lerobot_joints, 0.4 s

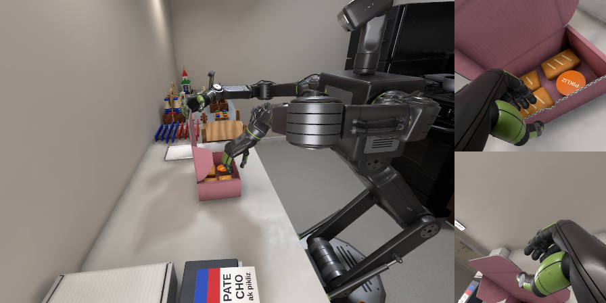R joints 73 57 -68 85 142 -34 18, 588 -173 1089, -5 97 -23, 100 6 4, 28, tips 15 25 125, 21 68 125, 4 68 125, -12 69 122, -27 71 109. L joints 100 24 -105 118 55 -76 107, 446 4 918, 0 -13 -99, -100 -3 1, 28, tips 15 -25 124, 21 -68 125, 4 -68 125, -13 -69 121, -28 -71 109. Torso joints 375. Base. Camera 518 688 1312, -6 -90 -44, -99 9 -5
{"right_j1.pos": 72.8, "right_j2.pos": 57.4, "right_j3.pos": -67.6, "right_j4.pos": 85.4, "right_j5.pos": 142.2, "right_j6.pos": -33.6, "right_j7.pos": 17.5, "right_grip.pos": 29, "right_thumb_x.pos": 15.1, "right_thumb_y.pos": 25.2, "right_thumb_z.pos": 124.5, "right_index_x.pos": 20.9, "right_index_y.pos": 68.1, "right_index_z.pos": 125.3, "right_middle_x.pos": 3.9, "right_middle_y.pos": 68.4, "right_middle_z.pos": 124.8, "right_ring_x.pos": -12.5, "right_ring_y.pos": 68.6, "right_ring_z.pos": 121.9, "right_little_x.pos": -27.2, "right_little_y.pos": 71.1, "right_little_z.pos": 109.3, "left_j1.pos": 100.3, "left_j2.pos": 23.8, "left_j3.pos": -105.1, "left_j4.pos": 118.3, "left_j5.pos": 54.7, "left_j6.pos": -75.5, "left_j7.pos": 107.2, "left_grip.pos": 29, "left_thumb_x.pos": 15.1, "left_thumb_y.pos": -25.4, "left_thumb_z.pos": 124.4, "left_index_x.pos": 20.5, "left_index_y.pos": -67.9, "left_index_z.pos": 125.4, "left_middle_x.pos": 3.7, "left_middle_y.pos": -67.9, "left_middle_z.pos": 125.5, "left_ring_x.pos": -12.6, "left_ring_y.pos": -69.0, "left_ring_z.pos": 121.3, "left_little_x.pos": -27.9, "left_little_y.pos": -71.4, "left_little_z.pos": 108.9, "t1.pos": 374.7, "forward.pos": 0.0, "left.pos": 0.0, "turn_left.pos": 0.0}

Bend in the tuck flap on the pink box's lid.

{"right_j1.pos": 73.9, "right_j2.pos": 56.1, "right_j3.pos": -69.4, "right_j4.pos": 87.6, "right_j5.pos": 139.8, "right_j6.pos": -29.9, "right_j7.pos": 21.1, "right_grip.pos": 29, "right_thumb_x.pos": 15.1, "right_thumb_y.pos": 24.9, "right_thumb_z.pos": 124.6, "right_index_x.pos": 20.8, "right_index_y.pos": 67.9, "right_index_z.pos": 125.4, "right_middle_x.pos": 3.9, "right_middle_y.pos": 67.7, "right_middle_z.pos": 124.5, "right_ring_x.pos": -12.5, "right_ring_y.pos": 68.5, "right_ring_z.pos": 121.9, "right_little_x.pos": -27.2, "right_little_y.pos": 70.9, "right_little_z.pos": 109.2, "left_j1.pos": 96.8, "left_j2.pos": 23.1, "left_j3.pos": -106.9, "left_j4.pos": 117.7, "left_j5.pos": 50.1, "left_j6.pos": -74.8, "left_j7.pos": 108.9, "left_grip.pos": 29, "left_thumb_x.pos": 15.3, "left_thumb_y.pos": -25.8, "left_thumb_z.pos": 124.5, "left_index_x.pos": 20.6, "left_index_y.pos": -67.7, "left_index_z.pos": 125.2, "left_middle_x.pos": 3.7, "left_middle_y.pos": -67.5, "left_middle_z.pos": 125.0, "left_ring_x.pos": -12.6, "left_ring_y.pos": -68.9, "left_ring_z.pos": 121.3, "left_little_x.pos": -27.9, "left_little_y.pos": -71.3, "left_little_z.pos": 108.9, "t1.pos": 374.7, "forward.pos": 0.1, "left.pos": 0.0, "turn_left.pos": 0.0}
